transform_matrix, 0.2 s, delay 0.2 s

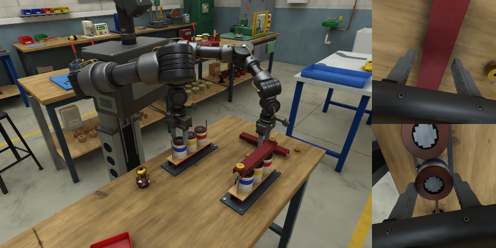R 316 -50 135, 0 -1 -100, 99 -17 0, 57. L 612 256 32, 0 0 -100, -21 -98 0, 60. Base. Camera 793 -754 695, -46 74 -49, 86 51 -3
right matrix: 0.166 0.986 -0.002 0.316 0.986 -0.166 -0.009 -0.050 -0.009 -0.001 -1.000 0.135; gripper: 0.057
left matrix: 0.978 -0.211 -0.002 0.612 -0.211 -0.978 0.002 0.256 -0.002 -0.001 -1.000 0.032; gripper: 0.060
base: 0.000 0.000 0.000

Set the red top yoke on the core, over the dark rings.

right matrix: 0.166 0.986 -0.002 0.314 0.986 -0.166 -0.008 -0.050 -0.008 0.000 -1.000 0.130; gripper: 0.043
left matrix: 0.978 -0.210 -0.001 0.612 -0.210 -0.978 0.002 0.255 -0.002 -0.002 -1.000 0.027; gripper: 0.024
